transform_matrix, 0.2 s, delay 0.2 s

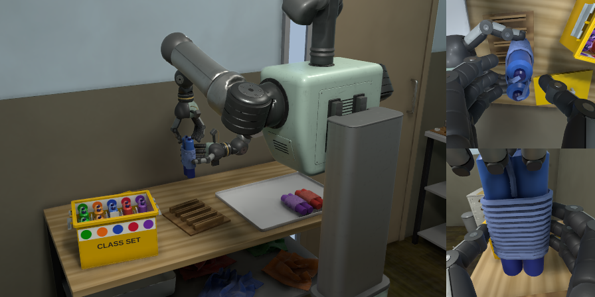R 654 73 290, 3 100 -1, 100 -3 -1, 68, tips 0 -45 145, 23 41 146, 0 40 146, -23 40 146. L 648 81 375, -1 -1 -100, 10 99 -1, 51, tips 0 32 145, 23 -35 147, 0 -37 147, -23 -31 147. Base. Camera -846 928 963, 78 -53 -35, -56 -83 -1
right matrix: 0.008 1.000 0.027 0.654 0.006 -0.028 1.000 0.073 1.000 -0.008 -0.006 0.290; gripper: 0.068; thumb: 0.000 -0.045 0.145; index: 0.023 0.041 0.146; middle: 0.000 0.040 0.146; ring: -0.023 0.040 0.146
left matrix: -0.995 0.102 -0.008 0.648 0.102 0.995 -0.010 0.081 0.007 -0.011 -1.000 0.375; gripper: 0.051; thumb: 0.000 0.032 0.145; index: 0.023 -0.035 0.147; middle: 0.000 -0.037 0.147; ring: -0.023 -0.031 0.147
base: 0.000 0.000 0.000

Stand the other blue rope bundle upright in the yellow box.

right matrix: 0.008 1.000 0.027 0.654 0.006 -0.027 1.000 0.073 1.000 -0.008 -0.006 0.291; gripper: 0.053; thumb: 0.000 -0.013 0.138; index: 0.023 0.023 0.144; middle: 0.000 0.023 0.144; ring: -0.023 0.022 0.144
left matrix: -0.995 0.102 -0.008 0.649 0.102 0.995 -0.010 0.082 0.007 -0.011 -1.000 0.371; gripper: 0.036; thumb: 0.000 0.024 0.145; index: 0.023 -0.027 0.147; middle: 0.000 -0.028 0.147; ring: -0.023 -0.022 0.147
